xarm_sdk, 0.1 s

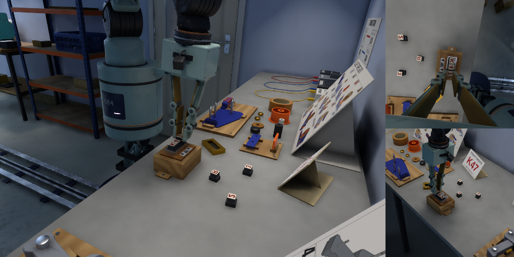R 372 481 920, 0 -9 -100, -1 -100 9, 17. Camera 934 782 1217, -82 -39 -41, -45 89 4
arm.set_servo_cartesian([371.9, 481.1, 919.7, 174.9, -0.1, -0.6])
arm.set_gripper_position(81)

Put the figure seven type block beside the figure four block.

arm.set_servo_cartesian([371.6, 479.7, 914.7, 178.9, 0.2, -0.5])
arm.set_gripper_position(0)
